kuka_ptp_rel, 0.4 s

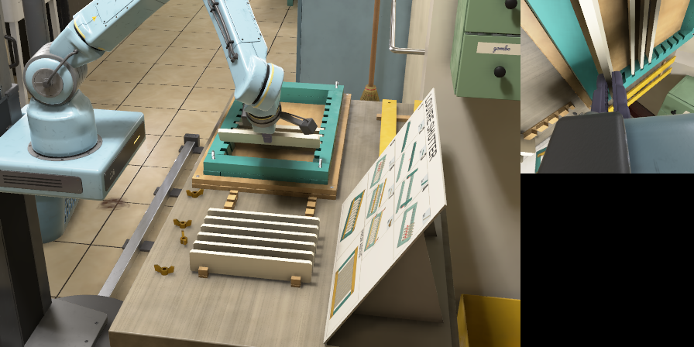R joints -6 45 -43 101 29 97 88, 542 -83 112, 0 59 -81, 0 81 59, 7. Torso joints 513. Base. Camera 752 -1459 773, -14 87 -47, 99 16 0

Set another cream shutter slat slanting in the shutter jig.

PTP_REL {A1 -1.79, A2 1.48, A3 1.97, A4 2.94, A5 4.52, A6 -1.41, A7 -1.02}
GRIP(0.0)
